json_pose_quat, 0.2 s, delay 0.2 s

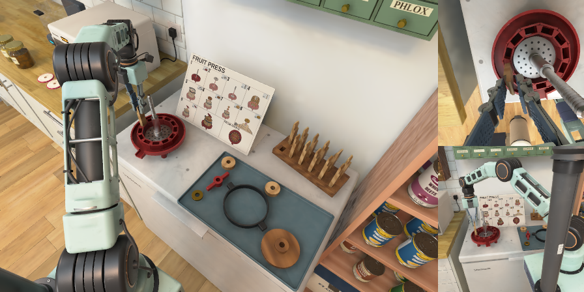R 510 394 162, -7 -1 -100, 6 -100 0, 21. Base. Camera 27 -236 815, 55 32 -77, 51 -86 1
{"arm": {"position": [0.510, 0.394, 0.162], "rotation": [0.002, 0.999, 0.030, -0.034], "gripper": 0.021}, "base": [0.000, 0.000, 0.000]}

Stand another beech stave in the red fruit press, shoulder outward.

{"arm": {"position": [0.510, 0.394, 0.169], "rotation": [0.003, 0.999, 0.030, -0.034]}}
